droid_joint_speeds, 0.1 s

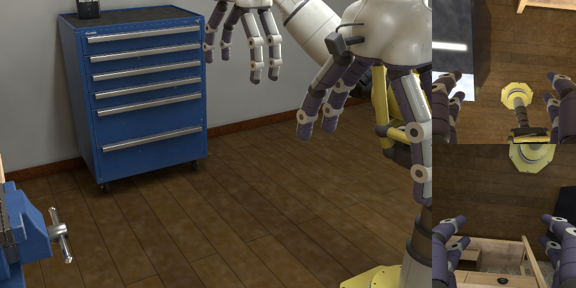R joints 155 41 -116 95 132 -103 -41, 588 -347 1056, 3 -2 -100, 1 100 -2, 182, tips 29 -104 235, 29 104 235, -29 104 235, -29 -104 235. L joints 146 15 -125 62 -39 100 -57, 753 201 1069, 0 0 -100, -5 -100 0, 202, tips 29 117 235, 29 -117 235, -29 -117 235, -29 117 235. Torso joints 299. Camera 1292 567 1378, -51 -74 -44, -82 57 -1

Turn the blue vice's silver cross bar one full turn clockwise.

[-0.05, -0.27, -0.04, 0.05, -0.48, 0.30, -0.52, 0.17, 0.000, 0.011, 0.007, 0.000, -0.034, 0.007, 0.000, -0.034, 0.007, 0.000, 0.033, 0.007, 0.00, 0.01, 0.00, 0.02, 0.00, -0.02, 0.00, 0.00, 0.000, 0.000, 0.000, 0.000, 0.000, 0.000, 0.000, 0.000, 0.000, 0.000, 0.000, 0.000, 0.007]
